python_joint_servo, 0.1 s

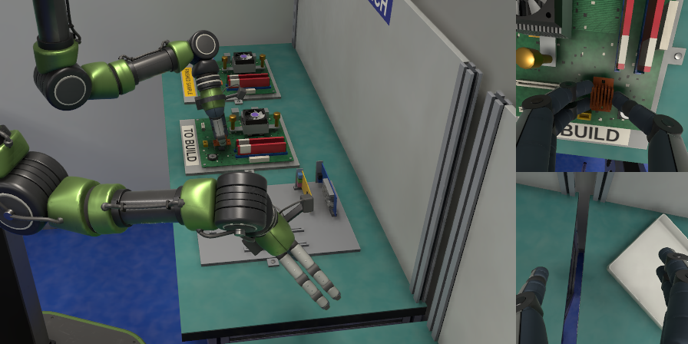R joints -3 22 82 38 -92 49, 697 -105 166, 60 13 -79, 52 -81 26, 126, tips 0 -75 146, 12 74 147, -12 74 147. L joints 49 -8 104 38 -101 68, 356 435 44, 14 13 -98, 43 -90 -6, 19, tips 0 18 144, 12 -18 146, -12 -18 146. Torso joints 712. Base. Camera 806 -868 920, -21 79 -58, 96 27 2
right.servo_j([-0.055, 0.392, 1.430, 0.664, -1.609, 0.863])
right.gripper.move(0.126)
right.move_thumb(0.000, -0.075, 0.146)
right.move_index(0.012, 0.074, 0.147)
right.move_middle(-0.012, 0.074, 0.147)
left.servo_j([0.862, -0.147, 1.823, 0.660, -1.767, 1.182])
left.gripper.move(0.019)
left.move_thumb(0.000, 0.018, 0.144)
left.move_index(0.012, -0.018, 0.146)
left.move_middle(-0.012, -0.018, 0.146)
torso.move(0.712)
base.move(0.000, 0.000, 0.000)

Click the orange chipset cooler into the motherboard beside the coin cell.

left.servo_j([0.862, -0.148, 1.816, 0.659, -1.760, 1.178])
left.gripper.move(0.004)
left.move_thumb(0.000, -0.001, 0.137)
left.move_index(0.012, -0.001, 0.140)
left.move_middle(-0.012, -0.001, 0.139)
